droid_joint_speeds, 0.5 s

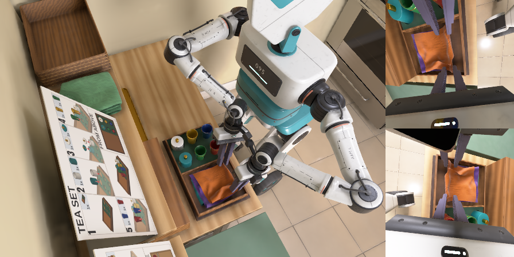R joints 97 -1 -109 111 63 -64 45, 361 124 73, 33 28 -90, 93 -26 26, 20. L joints 87 68 -101 136 -116 73 153, 382 240 70, 29 -5 -96, -94 16 -29, 20. Torso joints 293. Base. Camera 765 457 1230, -29 -40 -87, -83 55 3

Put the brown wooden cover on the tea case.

[0.00, -0.01, 0.01, 0.03, -0.01, -0.02, 0.03, 0.85, 0.00, 0.02, 0.01, 0.04, 0.00, 0.02, 0.01, 0.84, 0.000, 0.000, 0.000, 0.000]
